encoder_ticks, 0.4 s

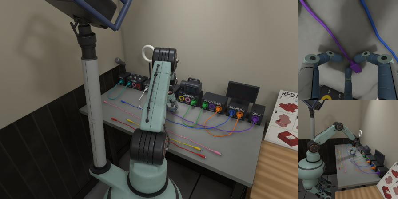R joints -19 42 87 -2 42 -82, 521 199 -1, 2 4 -100, -21 98 3, 32, tips 0 -24 132, 21 12 132, -21 12 133. Torso joints 269. Base. Camera -437 -279 786, 70 46 -54, 52 -85 -4
1828,2528,3035,2028,2521,1115,32,0,-24,132,21,12,132,-21,12,133,269,0,0,2048

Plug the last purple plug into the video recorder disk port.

1828,2532,3033,2030,2519,1114,22,0,-19,133,16,9,133,-16,9,133,269,0,0,2048
